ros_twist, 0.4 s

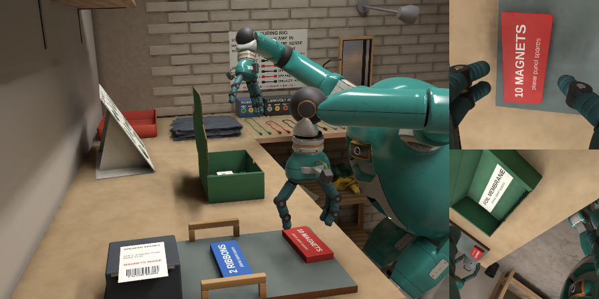R 469 -169 217, 12 43 -90, -72 -59 -38, 126, tips 0 -75 145, 12 74 147, -12 74 147. L 469 427 77, -1 -1 -100, 100 9 -1, 68, tips 0 43 145, 12 -42 147, -12 -43 147. Base. Camera 749 1202 455, -14 -95 -27, -99 16 -3

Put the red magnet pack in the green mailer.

right_twist: {linear: {x: 0.000, y: 0.000, z: 0.000}, angular: {x: 0.00, y: 0.00, z: 0.00}}
right_gripper: {position: 0.126}
right_thumb: {thumb_x: 0.000, thumb_y: 0.000, thumb_z: 0.000}
right_index: {index_x: 0.000, index_y: 0.000, index_z: 0.000}
right_middle: {middle_x: 0.000, middle_y: 0.000, middle_z: 0.000}
left_twist: {linear: {x: -0.001, y: -0.002, z: -0.105}, angular: {x: 0.00, y: 0.00, z: 0.01}}
left_gripper: {position: 0.069}
left_thumb: {thumb_x: 0.000, thumb_y: 0.000, thumb_z: 0.000}
left_index: {index_x: 0.000, index_y: 0.000, index_z: 0.000}
left_middle: {middle_x: 0.000, middle_y: 0.000, middle_z: 0.000}
cmd_vel: {linear: {x: 0.000, y: 0.000}, angular: {z: 0.000}}
